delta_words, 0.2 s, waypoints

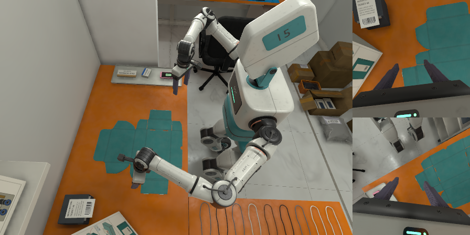R 69 820 727, -1 100 -2, -62 -2 -79, 88. L -145 938 261, -26 97 0, 2 0 100, 88. Base. Camera 1793, 5 84 54, 100 -5 0

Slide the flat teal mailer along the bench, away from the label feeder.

R left 27 down 18 near 9 tipnear 1 cw 18 tipleft 1 close 40 L down 4 tipaway 0 close 40 B500500500
